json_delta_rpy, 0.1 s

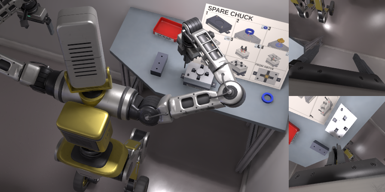R 346 -285 181, 0 1 -100, -68 -74 0, 4. L 278 352 234, 0 0 -100, 0 100 0, 110. Base. Camera -487 -399 1408, 44 17 -88, 31 -95 -2

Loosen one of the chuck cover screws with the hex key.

{"right": {"position": {"x": 0.0, "y": -7.0, "z": -4.7}, "rotation": {"roll": 0.2, "pitch": 0.2, "yaw": -6.3}, "grip": 0.00}}
